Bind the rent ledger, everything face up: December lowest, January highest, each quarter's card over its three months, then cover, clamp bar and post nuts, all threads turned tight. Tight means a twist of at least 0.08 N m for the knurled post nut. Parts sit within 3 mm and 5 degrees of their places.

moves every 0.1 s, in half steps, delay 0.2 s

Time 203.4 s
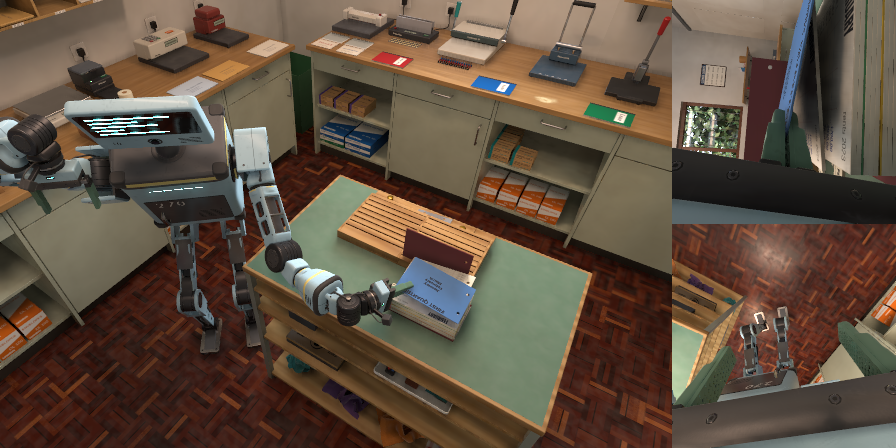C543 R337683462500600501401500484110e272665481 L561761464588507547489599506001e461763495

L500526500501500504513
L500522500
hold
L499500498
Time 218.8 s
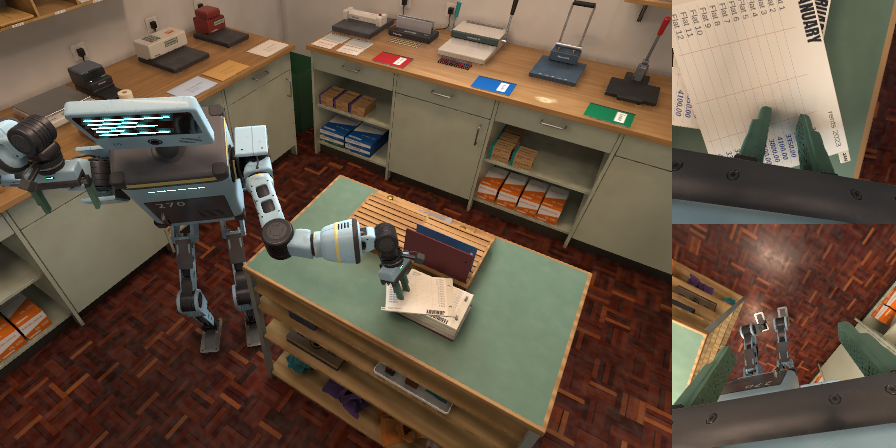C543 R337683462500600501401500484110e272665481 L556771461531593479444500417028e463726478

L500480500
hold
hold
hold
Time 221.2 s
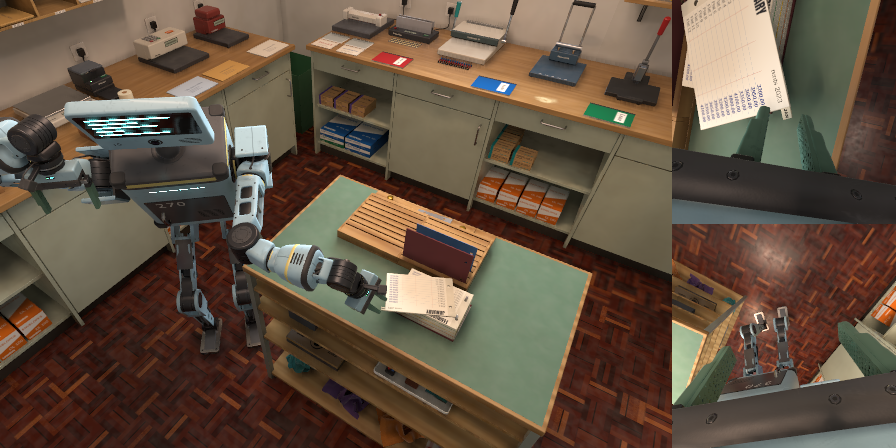C543 R337683462500600501401500484110e272665481 L537768449555581518453549427031e439727474

L493506503530500478500
L495506504530500478500
L498504505530500478500
L498506505531502480500
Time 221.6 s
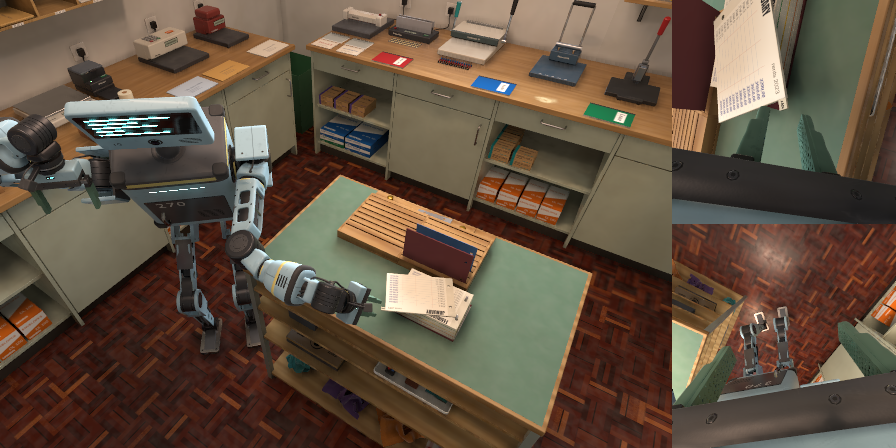C543 R337683462500600501401500484110e272665481 L534769448568565535463571441031e436736476

L498504505528502479500
L498504505528500479500
L497504503530500478500
L497504503530502478500
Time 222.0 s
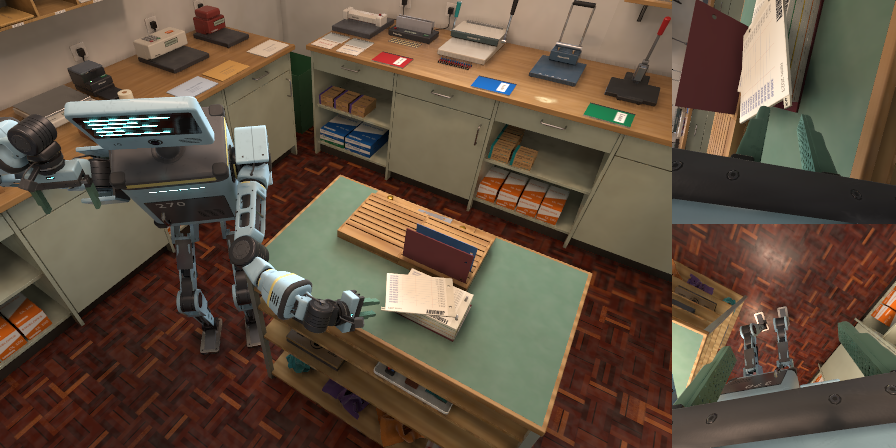C543 R337683462500600501401500484110e272665481 L533770450577543547476588459031e438744479

L495504504531502480500
L495502504529500480500
L500502504525500482500
L510504509517500487500
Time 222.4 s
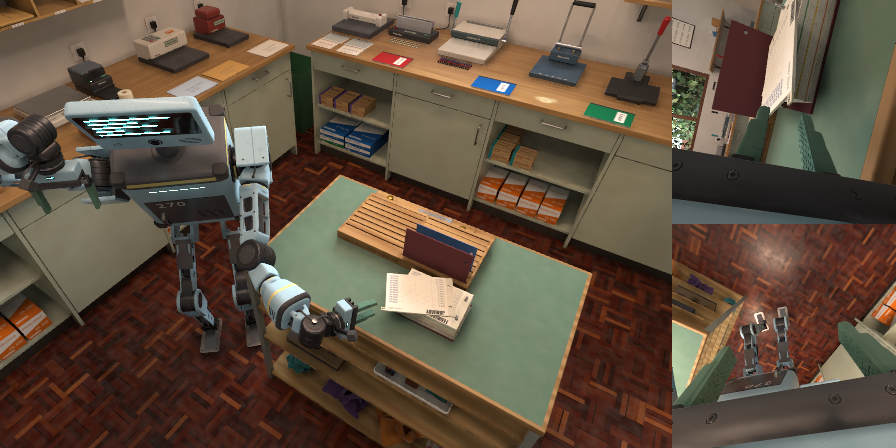C543 R337683462500600501401500484110e272665481 L532771450582519554490598481031e442751482

L518504514510500492500
L514502510e507500502
hold
hold
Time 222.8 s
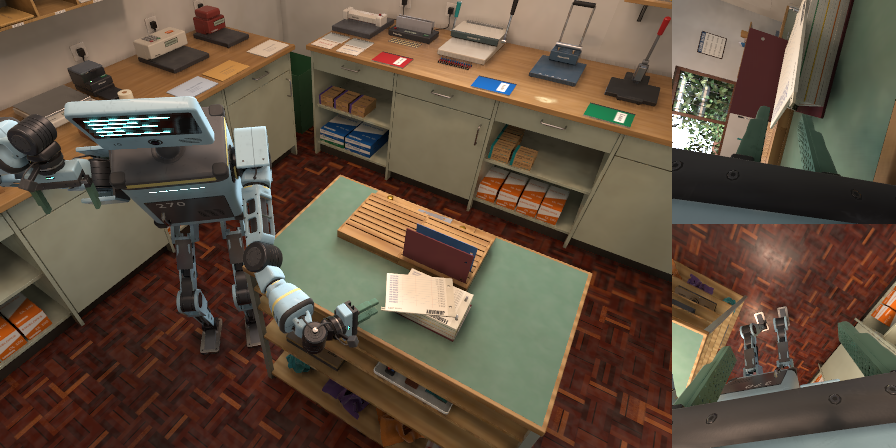C543 R337683462500600501401500484110e272665481 L535771453583505555500600492031e446755485

L500500500
L503500501
L517500504
L530500506
L538500505
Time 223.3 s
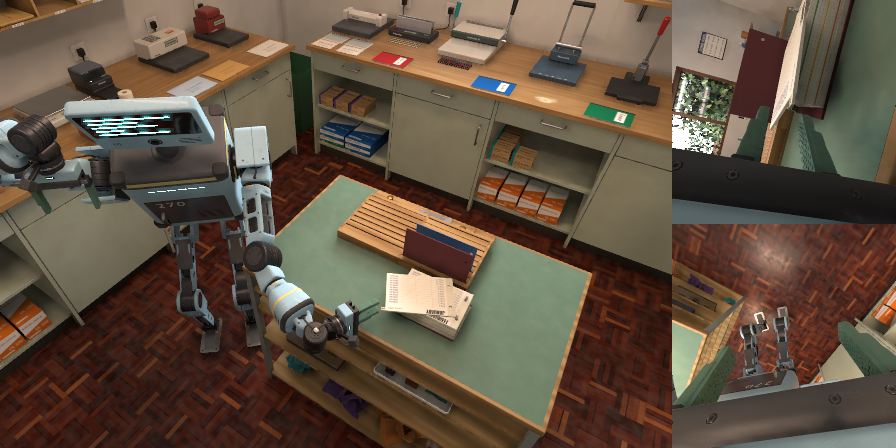C543 R337683462500600501401500484110e272665481 L535772452583505555499600492031e446754485

L541500506
L541500506
L539498507
L533494507
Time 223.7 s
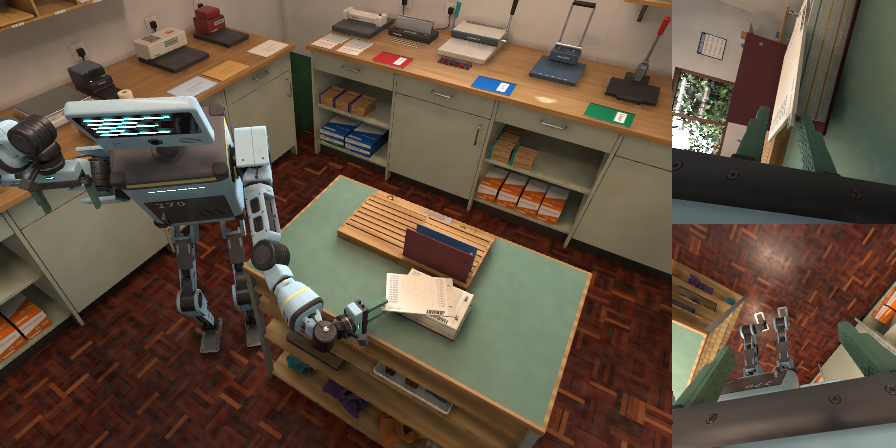C543 R337683462500600501401500484110e272665481 L543772454583505555499600492031e454753485

L525490503
L513492501
hold
hold
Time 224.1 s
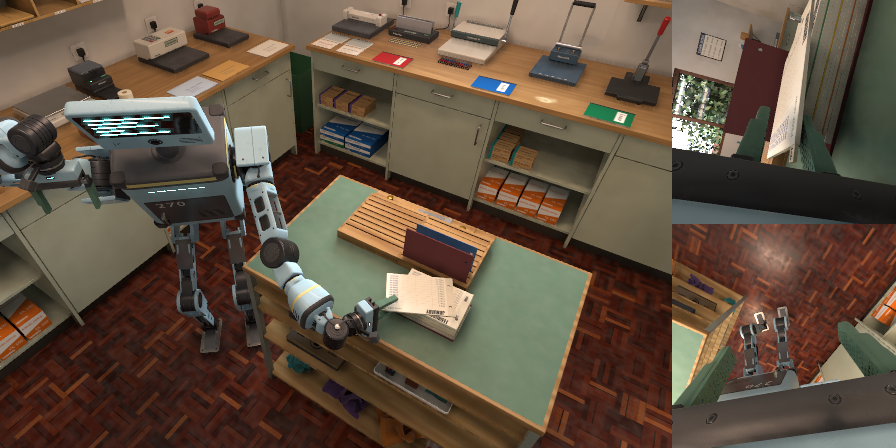C543 R337683462500600501401500484110e272665481 L550770455583505555499600492031e460750486

L500500500500500500469
hold
hold
hold
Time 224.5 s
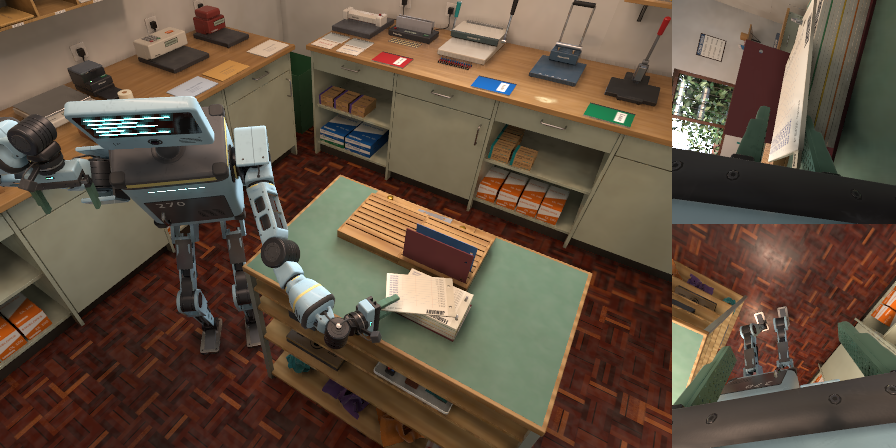C543 R337683462500600501401500484110e272665481 L550770455583505555499600492029e461750486

hold
hold
hold
hold
L500480500
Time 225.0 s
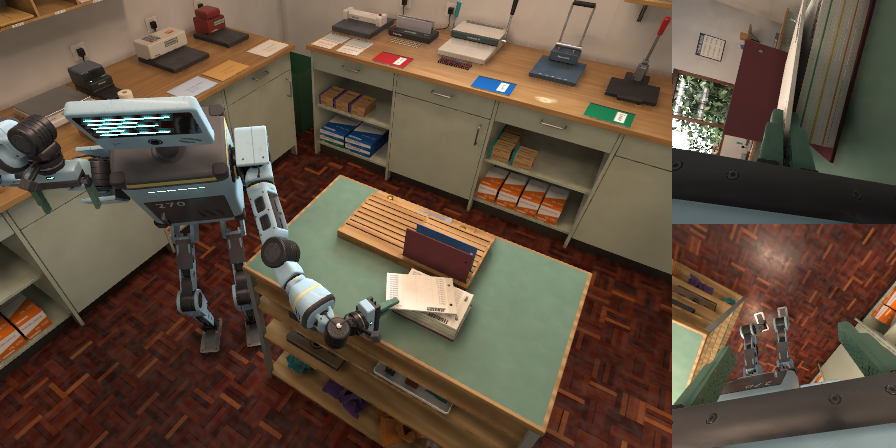C543 R337683462500600501401500484110e272665481 L550770455583506555499600491004e461750486

L500460500
L503454503503506501500
L508460505505514502500e447516495
L512470510505522502500
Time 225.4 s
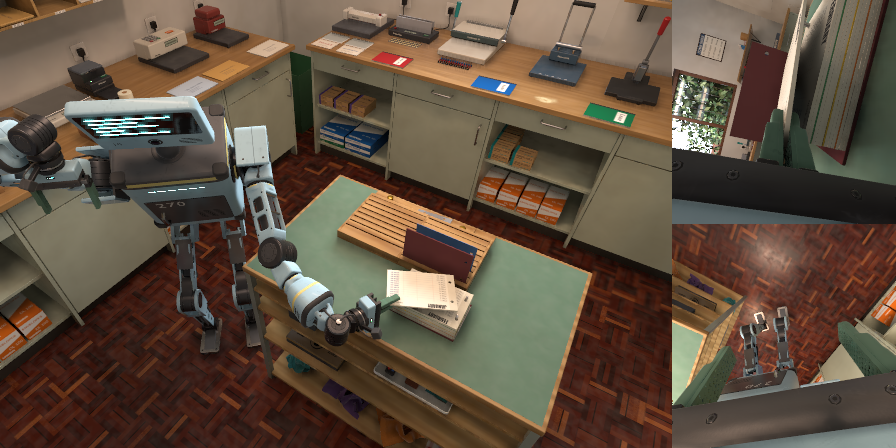C543 R337683462500600501401500484110e272665481 L551765455584506554498600491004e458750485

L516478513508526503500
L516482515508530503500
L519484516508530503500
L519490516508530503500
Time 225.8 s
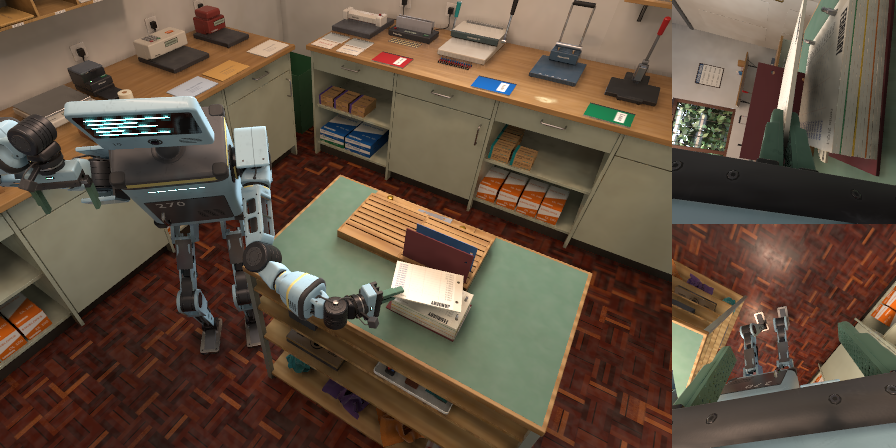C543 R337683462500600501401500484110e272665481 L554759457592507539494600497004e446755485

L519496516508528503500
L514500514508522503500
L511500511505514502500
L506500504502508499500
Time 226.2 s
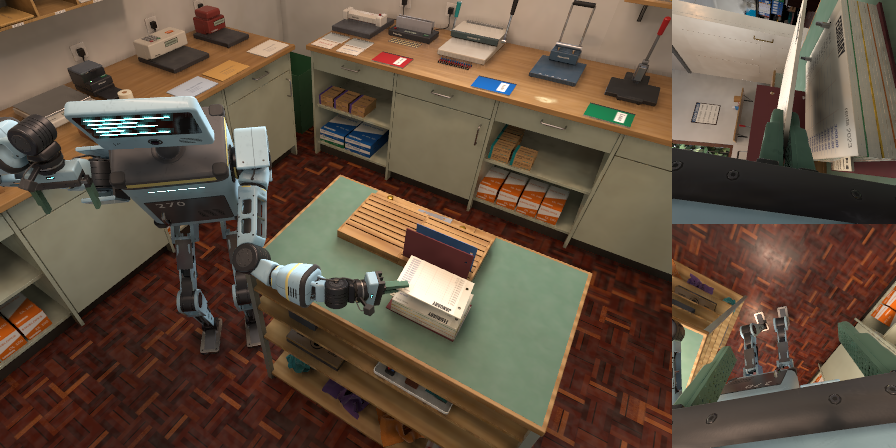C543 R337683462500600501401500484110e272665481 L558757461598509518490599504004e437758486

hold
hold
hold
L501506502
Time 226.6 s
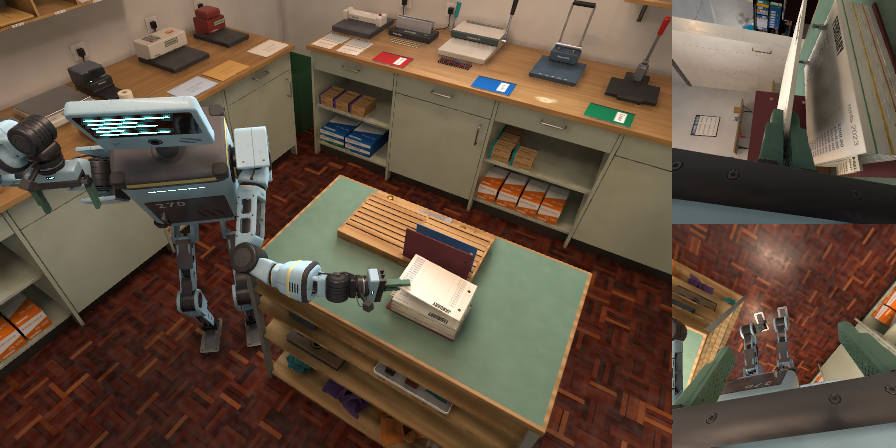C543 R337683462500600501401500484110e272665481 L559758462599509513490599506004e435758486

L501514502
L499516503497500499500e500506504
L499516503
L501520502
L501524502
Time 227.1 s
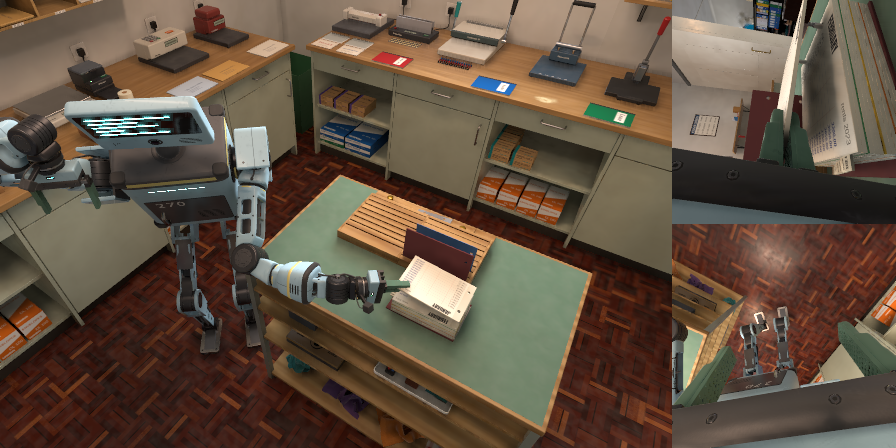C543 R337683462500600501401500484110e272665481 L559760462599509513490599506004e435759487

L500528500
L500528500500502500510
L501518502500502500509
L500504500500500500500
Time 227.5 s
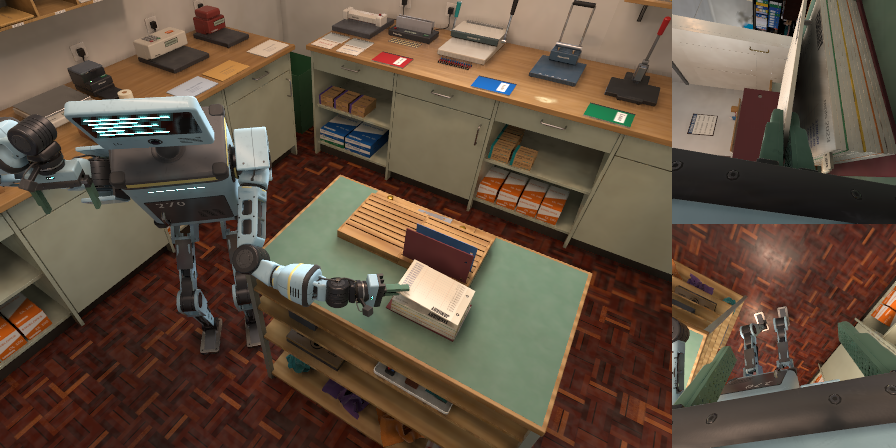C543 R337683462500600501401500484110e272665481 L559765462599509513491599505004e436762489

hold
hold
hold
L479500472
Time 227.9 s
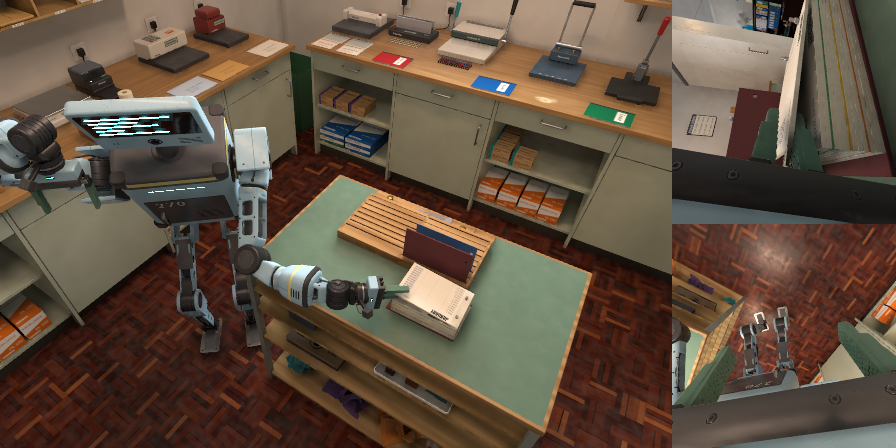C543 R337683462500600501401500484110e272665481 L559767463599509513491599505013e436763490

L455502444
L450502438
L460498451497498503500
L477490473488496509500
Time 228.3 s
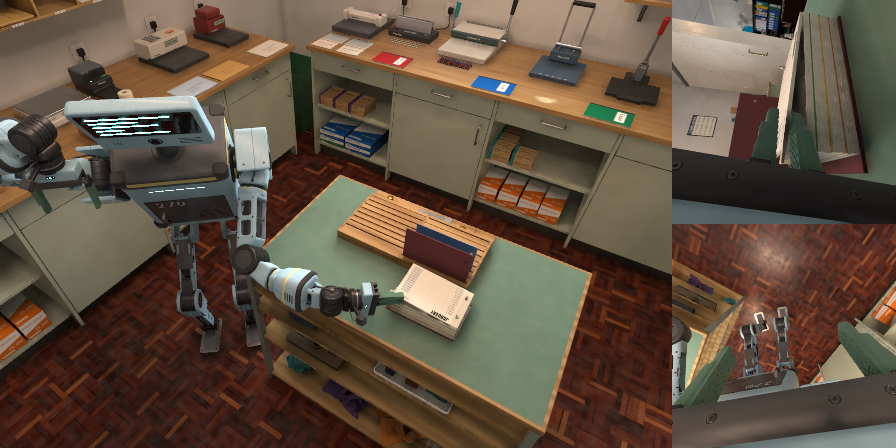C543 R337683462500600501401500484110e272665481 L553768455599509513491599505013e435763490

L493484492482494515500e487458471
L503480507477492519500e487448466
L506480515472490521500e492444469
L509482524472486521500e498444473
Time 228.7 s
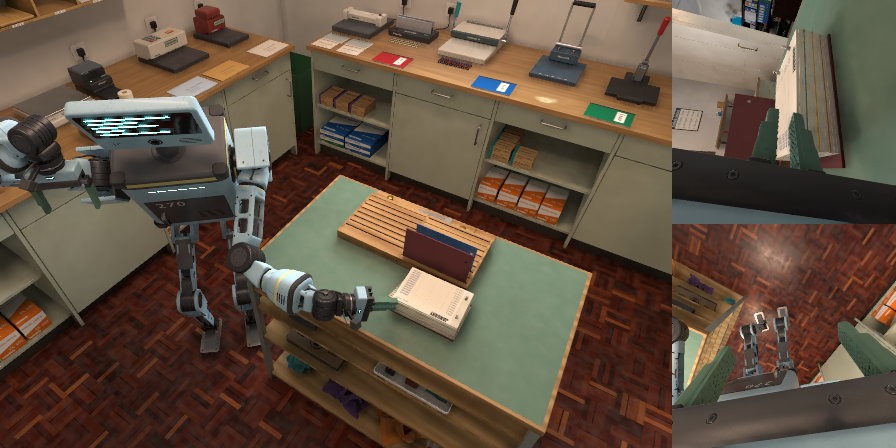C543 R337683462500600501401500484110e272665481 L549765450597518515483598495013e432758486

L512486532472486521500
L517490539471484520500
L519490544473482519500
L523492549473482519500
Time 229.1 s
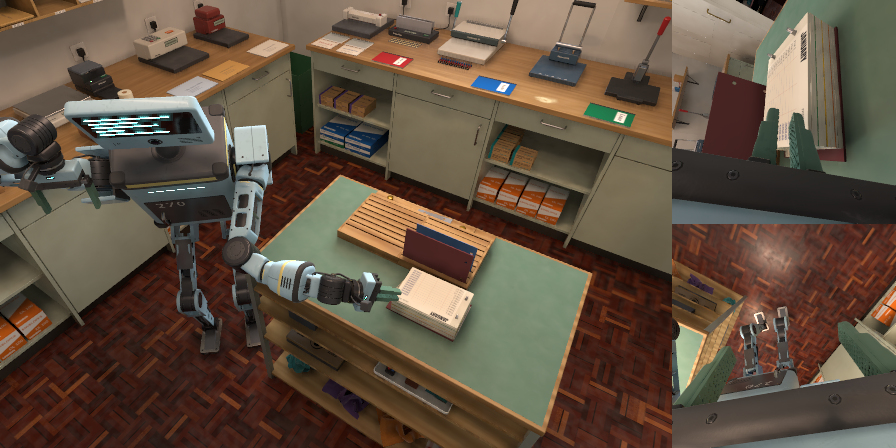C543 R337683462500600501401500484110e272665481 L551762456591537518469591472013e432746480

L523494549472482517500
L524494551473482519500
L523492553471482520500e533440485
L526484557471484520500
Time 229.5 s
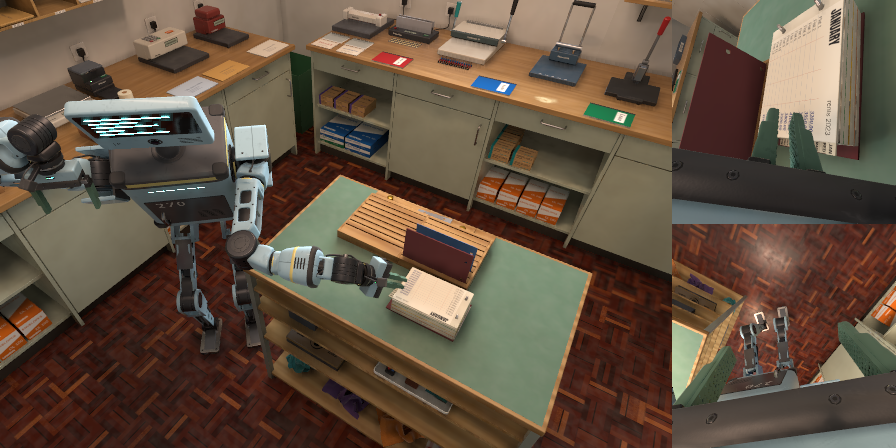C543 R337683462500600501401500484110e272665481 L556760466583553521463578450013e436736476

L527478558472488521500
L531472563470492522500
L532466567469496520500
L535456568470500522500
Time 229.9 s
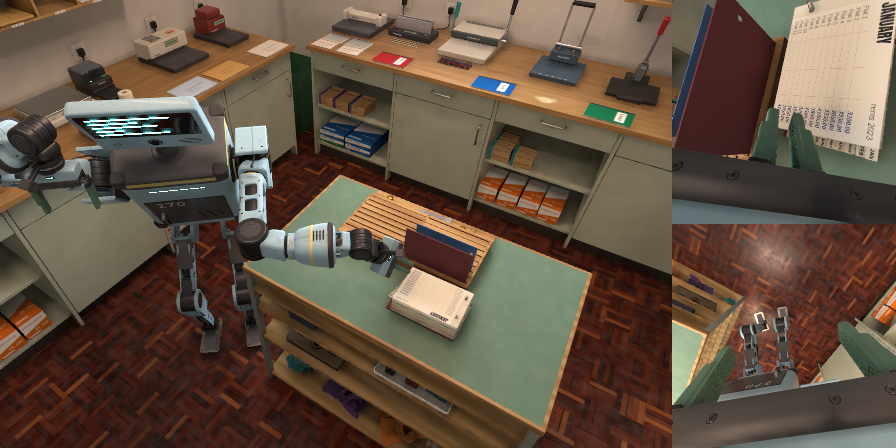C543 R337683462500600501401500484110e272665481 L562756478571569515458558430013e445722474

L535450568470504522500e581400527
L535446570469506520500e581398540
L537448574469506520500
L539456579470504522500
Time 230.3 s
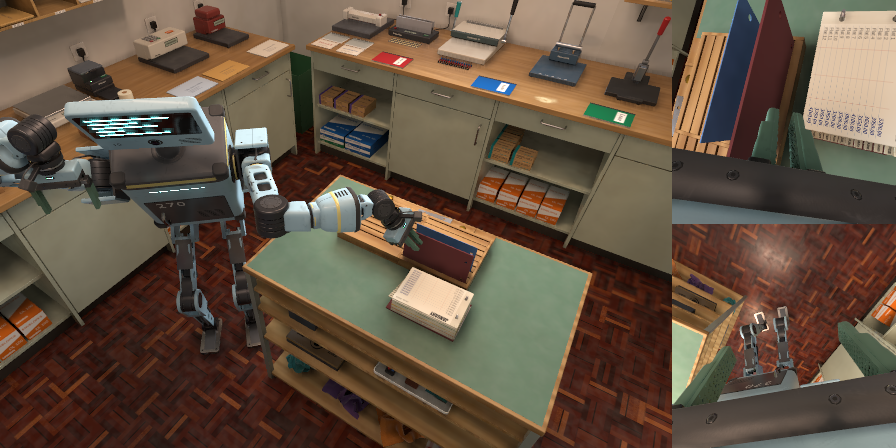C543 R337683462500600501401500484110e272665481 L569747493559581497450533420013e460702477

L540470581472502521500
L535486568479500517500
L526498550485498512500
L512500525491498505500
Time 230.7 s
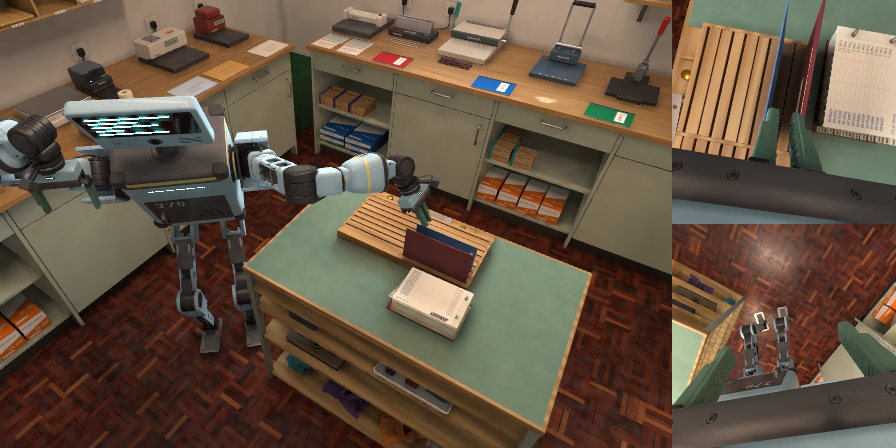C543 R337683462500600501401500484110e272665481 L578738510545586477445507417013e480685491

hold
L500500500
hold
hold
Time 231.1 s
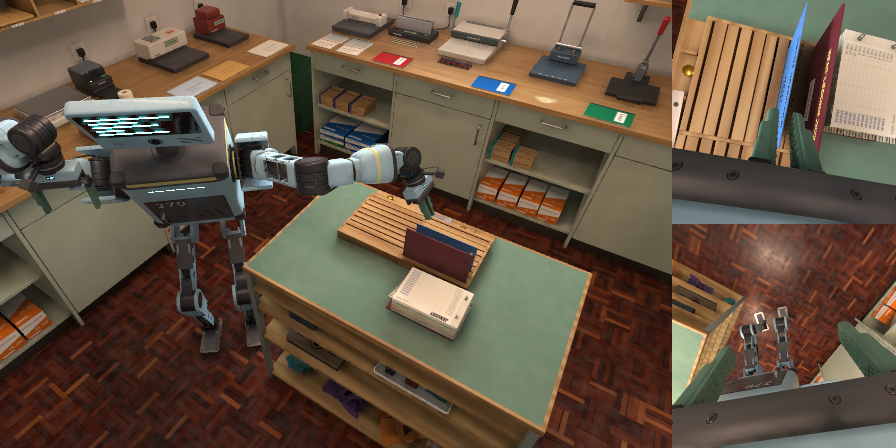C543 R337683462500600501401500484110e272665481 L580738515542586473445500416013e488683498

L500500500
L499506498500500500508e501496502
L497518497
L497532497
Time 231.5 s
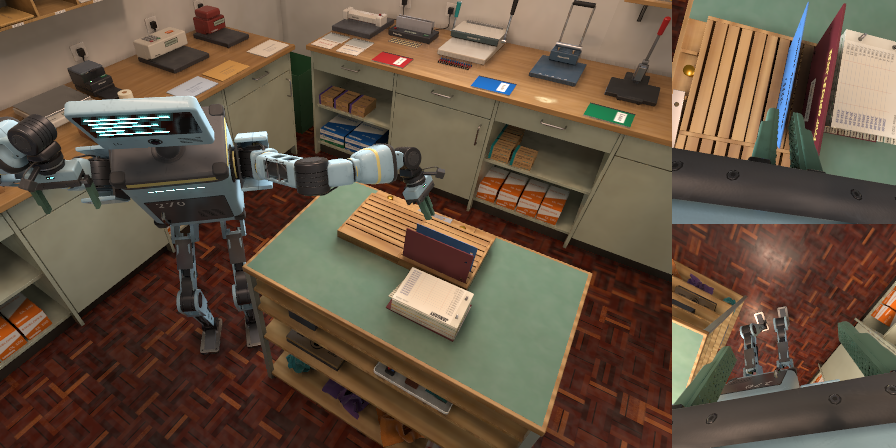C543 R337683462500600501401500484110e272665481 L580738515542586473446500416016e488683498

L500544500
L501556502501500502500
L501566502
L503564501e511524500
